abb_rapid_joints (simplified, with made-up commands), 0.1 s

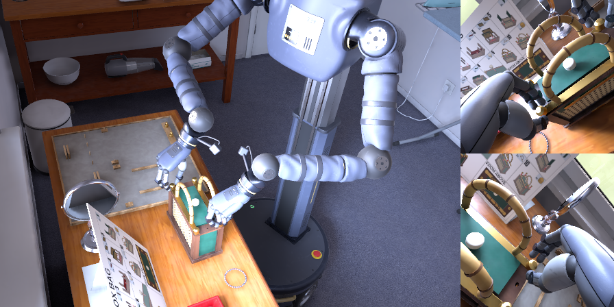R joints 47 24 -78 89 14 -75 80, 555 -76 148, 0 -1 -100, 99 -16 0, 20, tips 14 30 125, 24 64 125, 6 64 125, -9 42 57, -22 42 51. L joints 26 28 -43 93 28 -58 17, 547 125 148, 0 -1 -100, -91 42 0, 17, tips 16 -31 124, 24 -62 125, 6 -64 125, -9 -40 58, -22 -41 52. Torso joints 899. Base. Camera 1247 684 1202, -58 -46 -67, -68 73 9
T_ROB_R: MoveAbsJ [47.1,23.6,-77.8,89.4,14.2,-74.8,80.1], v10, fine, tool0;
T_ROB_R: g_MoveTo 19.7;
T_ROB_R: Set_thumb [14.4,29.5,124.8];
T_ROB_R: Set_index [23.8,64.4,125.5];
T_ROB_R: Set_middle [6.4,64.0,125.2];
T_ROB_R: Set_ring [-9.2,41.6,56.5];
T_ROB_R: Set_little [-21.6,41.8,51.3];
T_ROB_L: MoveAbsJ [25.6,28.4,-43.2,93.3,27.9,-58.1,16.8], v10, fine, tool0;
T_ROB_L: g_MoveTo 16.8;
T_ROB_L: Set_thumb [15.9,-31.2,123.8];
T_ROB_L: Set_index [24.2,-62.4,125.4];
T_ROB_L: Set_middle [6.0,-63.5,125.2];
T_ROB_L: Set_ring [-9.1,-40.4,57.9];
T_ROB_L: Set_little [-21.8,-40.5,52.1];
Set_torso [899.1];
Set_base [0.0,0.0,0.0];

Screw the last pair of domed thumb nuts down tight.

T_ROB_R: MoveAbsJ [49.7,29.6,-80.7,91.2,22.1,-58.3,61.9], v300, fine, tool0;
T_ROB_R: g_MoveTo 20.0;
T_ROB_R: Set_thumb [14.5,29.0,124.8];
T_ROB_R: Set_index [23.9,64.6,125.8];
T_ROB_R: Set_middle [6.4,64.2,125.2];
T_ROB_R: Set_ring [-10.2,40.6,60.5];
T_ROB_R: Set_little [-21.6,39.8,56.3];
T_ROB_L: MoveAbsJ [21.1,20.4,-38.8,95.0,6.6,-69.6,39.0], v400, fine, tool0;
T_ROB_L: g_MoveTo 18.1;
T_ROB_L: Set_thumb [16.0,-30.9,123.9];
T_ROB_L: Set_index [23.2,-64.4,125.4];
T_ROB_L: Set_middle [6.0,-64.5,125.2];
T_ROB_L: Set_ring [-9.1,-40.4,58.9];
T_ROB_L: Set_little [-20.8,-40.5,54.1];
